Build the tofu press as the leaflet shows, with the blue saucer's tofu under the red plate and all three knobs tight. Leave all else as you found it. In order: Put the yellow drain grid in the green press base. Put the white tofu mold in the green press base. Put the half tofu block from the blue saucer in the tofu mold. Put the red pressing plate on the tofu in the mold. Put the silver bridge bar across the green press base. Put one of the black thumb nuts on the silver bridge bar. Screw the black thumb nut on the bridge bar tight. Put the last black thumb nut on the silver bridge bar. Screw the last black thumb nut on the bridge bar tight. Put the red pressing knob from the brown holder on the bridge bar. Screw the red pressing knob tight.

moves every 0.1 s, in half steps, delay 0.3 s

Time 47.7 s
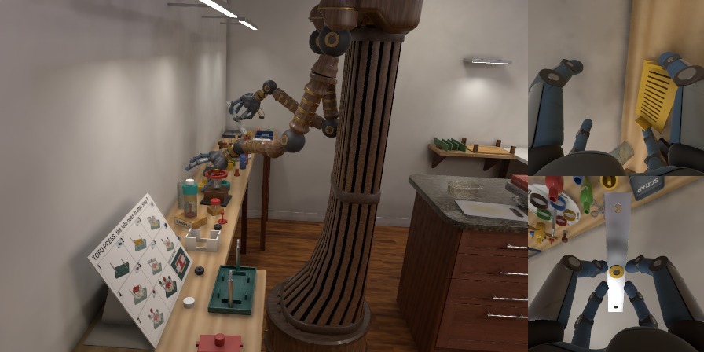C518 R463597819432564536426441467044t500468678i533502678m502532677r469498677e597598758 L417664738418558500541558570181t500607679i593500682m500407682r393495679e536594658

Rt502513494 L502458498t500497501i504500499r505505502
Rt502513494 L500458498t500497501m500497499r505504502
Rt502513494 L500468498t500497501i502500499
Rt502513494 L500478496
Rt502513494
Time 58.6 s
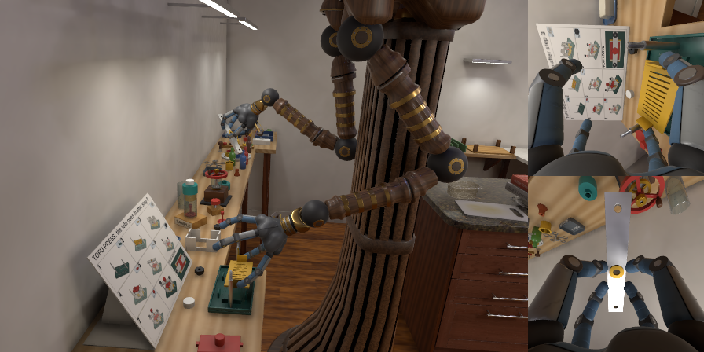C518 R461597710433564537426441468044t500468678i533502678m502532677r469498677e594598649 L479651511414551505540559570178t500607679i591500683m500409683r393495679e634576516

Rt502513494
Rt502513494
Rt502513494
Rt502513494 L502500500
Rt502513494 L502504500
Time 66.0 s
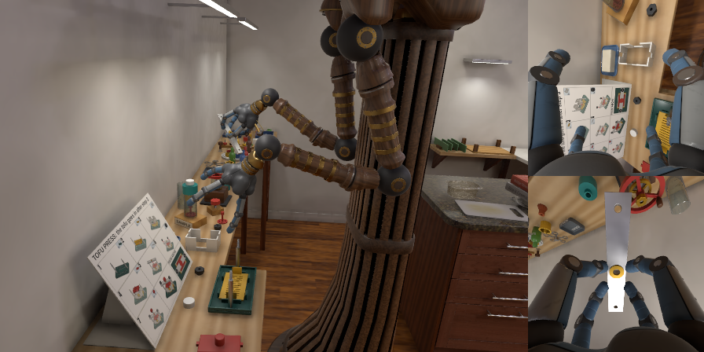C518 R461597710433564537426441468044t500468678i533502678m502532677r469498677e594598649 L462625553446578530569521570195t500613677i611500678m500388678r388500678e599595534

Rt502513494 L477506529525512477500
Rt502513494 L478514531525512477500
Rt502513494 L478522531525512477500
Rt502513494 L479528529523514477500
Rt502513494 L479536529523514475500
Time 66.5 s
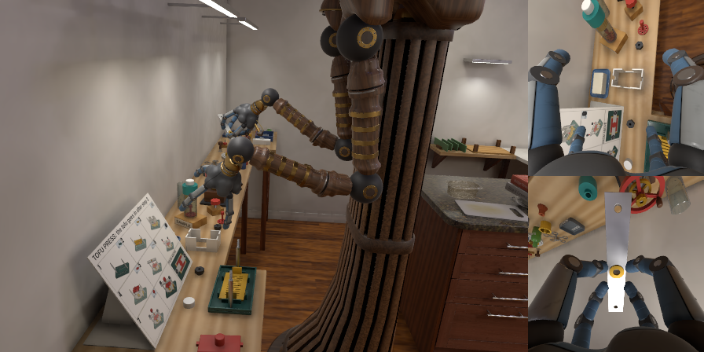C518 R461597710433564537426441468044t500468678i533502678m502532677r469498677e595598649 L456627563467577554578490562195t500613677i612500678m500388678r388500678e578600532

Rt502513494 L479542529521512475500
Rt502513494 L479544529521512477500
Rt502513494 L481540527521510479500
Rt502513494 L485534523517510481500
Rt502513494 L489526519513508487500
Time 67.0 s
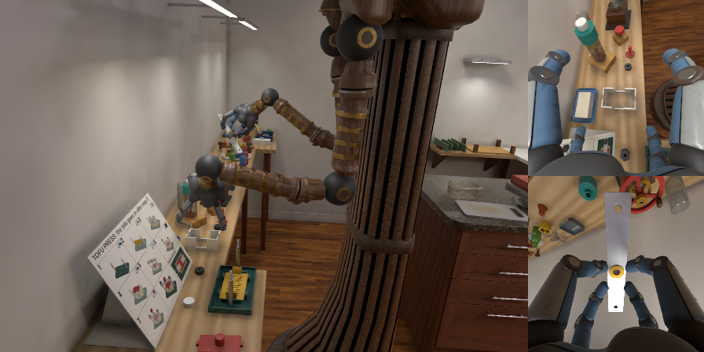C518 R461597710433564537426441468044t500468678i533502678m502532677r469498677e595598649 L450638573494567574578456545195t500613677i611500678m500388678r388500678e557601530

Rt502513494 L493518514508504490500
Rt502513494 L498510506504502494500
Rt502513494
Rt502513494
Rt502513494 L502498500
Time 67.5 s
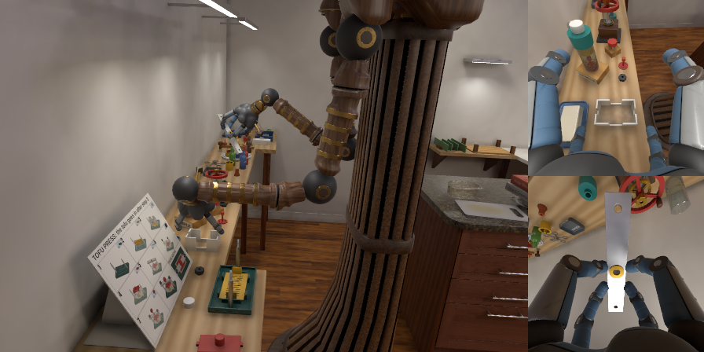C518 R461597710433564537426441468044t500468678i533502678m502532677r469498677e595598649 L447644578507557582574442534195t500613677i611500678m500388678r388500678e546599529

Rt502513494
Rt502513494
Rt502513494 L502500500
Rt502513494 L502506504
Rt502513494 L504516510
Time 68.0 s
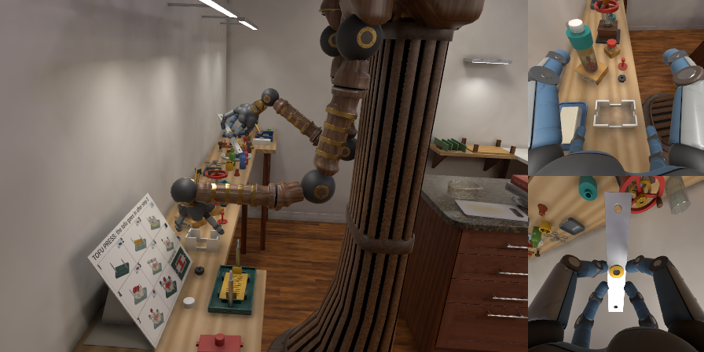C518 R461597710433564537426441468044t500468678i533502678m502532677r469498677e595598649 L447644578507558581574442534195t500613677i611500678m500388678r388500678e546599529

Rt502513494 L505526518
Rt502513494 L505536526
Rt502513494 L505542530
Rt502513494 L505542530
Rt502513494 L505536524
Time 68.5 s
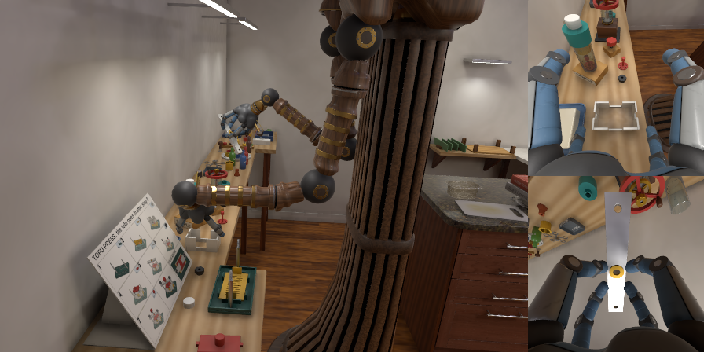C518 R461597710433564537426441468044t500468678i533502678m502532677r469498677e595598649 L447650582508557582574442534195t500613677i611500678m500388678r388500678e546599529

Rt502513494 L505526518
Rt502513494 L504516510
Rt502513494 L502508506
Rt502513494 L502502502
Rt502513494
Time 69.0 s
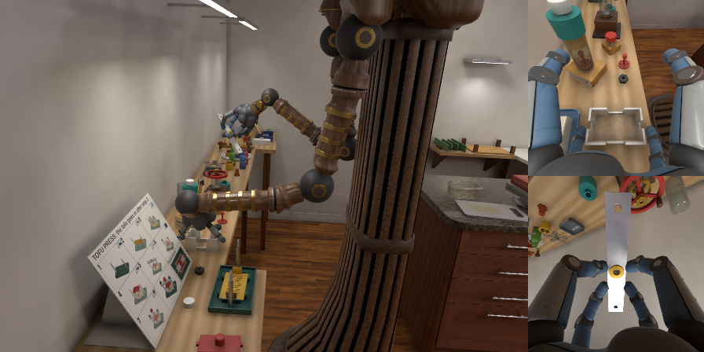C518 R461597710433564537426441468044t500468678i533502678m502532677r469498677e595598649 L448659589508557582574442534195t500613677i611500678m500388678r388500678e545599530

Rt502513494
Rt502513494
Rt502513494
Rt502513494
Rt502513494 Lt500491502i494500501m500506501r505500501
Rt502513494 Lt500485502i488500501m500512501r511500501
Rt502513494 Lt500486501i488500501r511500501
Rt502513494 Lt500492500i489500500m500511500r512500500
Rt502513494 Lt500495500i489500500m500512500r512500500
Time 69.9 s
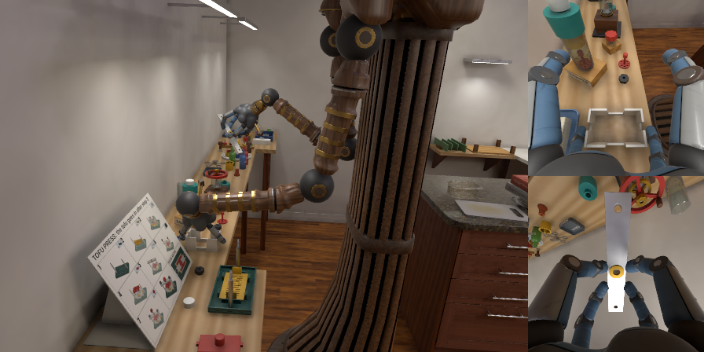C518 R461597710433564537426441468044t500468678i533502678m502532677r469498677e595598649 L448660589507558581574442534195t500607679i608500679m500392678r391500678e545599530

Rt502513494 Lt500496500i490500500m500499500r499500500
Rt502513494 Lt500495499i491500499m499497500
Rt502513494 Lt500494499i496500499
Rt502513494 Lt500493500i497500500
Rt502513494 Lt500502501i496500501m499508501r508500501
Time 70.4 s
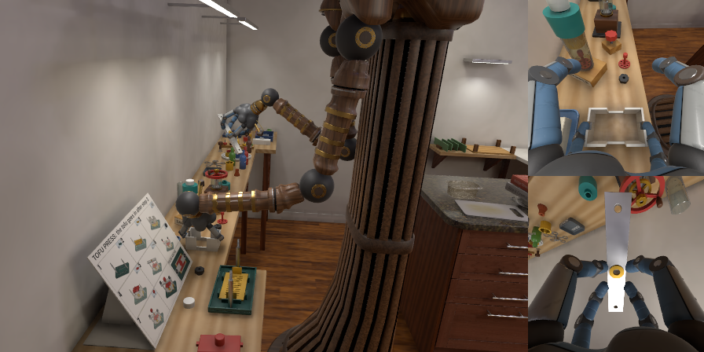C518 R461597710433564537426441468044t500468678i533502678m502532677r469498677e595598649 L448660589507558581574442534171t500593679i589500679m501402678r402501679e545599530

Rt502513494 Lt500500501i490500501m499514502r514500502
Rt502513494 Lt500499501m500514502r513500502
Rt502513494 Lm499511502
Rt502513494 Li497500500
Rt502513494 Lr508496501
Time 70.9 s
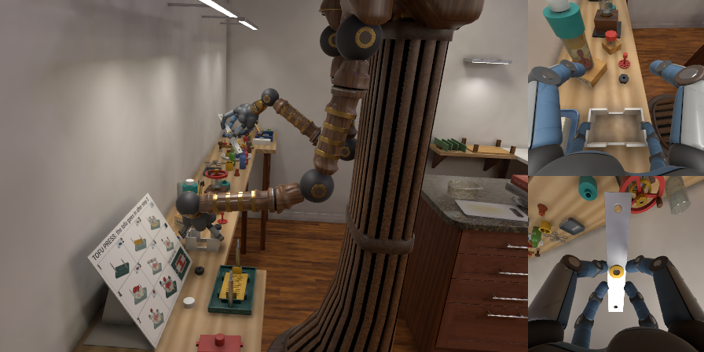C518 R461597710433564537426441468044t500468678i533502678m502532677r469498677e595598649 L448660589507558581574442534163t500589679i579500679m502406679r405503679e545599530

Rt502513494
Rt502513494 Lr508496501
Rt502513494
Rt502513494
Rt502513494
Rt502513494
Rt502513494
Rt502513494
Rt502513494
Rt502513494
Rt502513494
Rt502513494
Rt502513494
Rt502513494
Rt502513494
Rt502513494
Rt502513494
Rt502513494
Rt502513494
Rt502513494
Rt502513494
Rt502513494
Rt502513494
Rt502513494
Rt502513494
Rt502513494
Rt502513494
Rt502513494
Rt502513494
Rt502513494
Rt502513494
Rt502513494
Rt502513494
Rt502513494
Rt502513494
Rt502513494
Rt502513494
Rt502513494
Rt502513494
Rt502513494
Rt502513494
Rt502513494
Rt502513494
Rt502513494
Rt502513494
Rt502513494
Rt502513494
Rt502513494
Rt502513494
Rt502513494
Rt502513494
Rt502513494
Rt502513494
Rt502513494
Rt502513494
Rt502513494
Rt502513494
Rt502513494
Rt502513494
Rt502513494
Rt502513494
Rt502513494
Rt502513494
Rt502513494
Rt502513494
Rt502513494
Rt502513494
Rt502513494
Rt502513494
Rt502513494
Rt502513494
Rt502513494
Rt502513494
Rt502513494 L502494498
Rt502513494 L502484498
Rt502513494 L504470496
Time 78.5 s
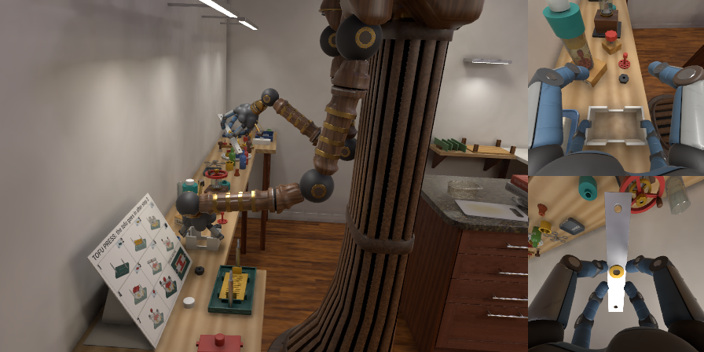C518 R461597710433564537426441468044t500468678i533502678m502532677r469498677e595598649 L448660589507558581574442534159t500587680i575500679m504408679r407504680e545599530

Rt502513494 L506454494498498500500
Rt502513494 L509434488496494498500
Rt502513494 L513418481494490498500
Rt502513494 L517408473492486496500
Rt502513494 L522402465490484494500
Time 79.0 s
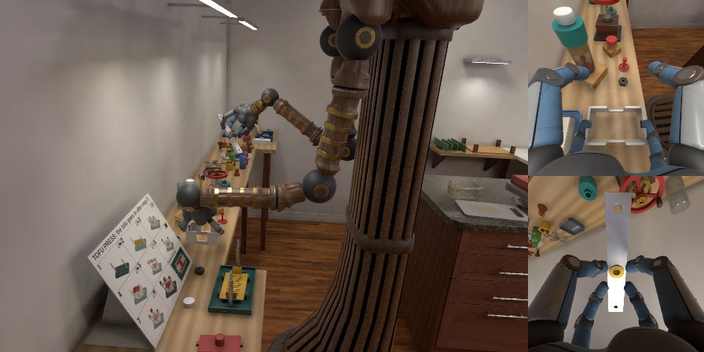C518 R461597710433564537426441468044t500468678i533502678m502532677r469498677e595598649 L448650588506559580573442537159t500587680i575500679m504408679r407504680e549600530

Rt502513494 L524400461488482493500
Rt502513494 L524402461488480495500
Rt502513494 L524410459488478495500
Rt502513494 L526426457488478495500
Rt502513494 L526444457490476496500
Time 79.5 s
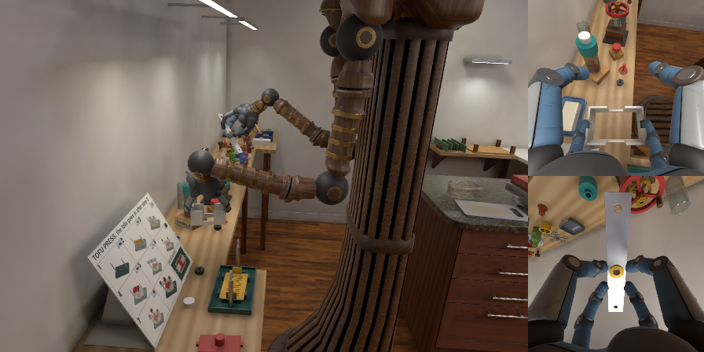C518 R461597710433564537426441468044t500468678i533502678m502532677r469498677e595598649 L453624578495567574562445555159t500587680i575500679m504408679r407504680e558601531

Rt502513494 L528464455490474496500e534500492
Rt502513494 L528480453490474496500
Rt502513494 L530488451490472498500
Rt502513494 L528490451492472500500
Rt502513494 L528492453492472500500
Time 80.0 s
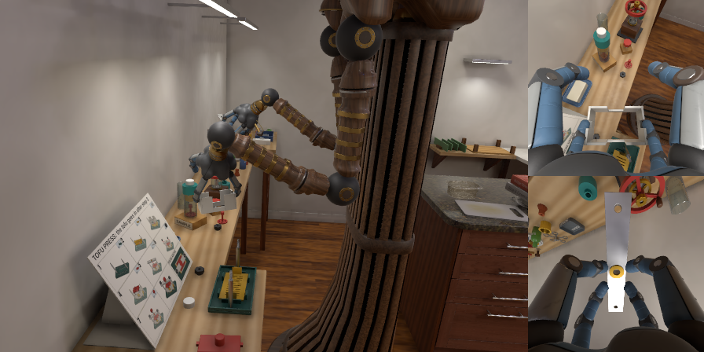C518 R461597710433564537426441468044t500468678i533502678m502532677r469498677e595598649 L460611566481575563545449574159t500587680i575500679m504408679r407504679e568601530

Rt502513494 L528494453492470500500
Rt502513494 L530494453494470502500
Rt502513494 L530496455496472502500
Rt502513494 L528500453496470502500
Rt502513494 L528502453496470504500
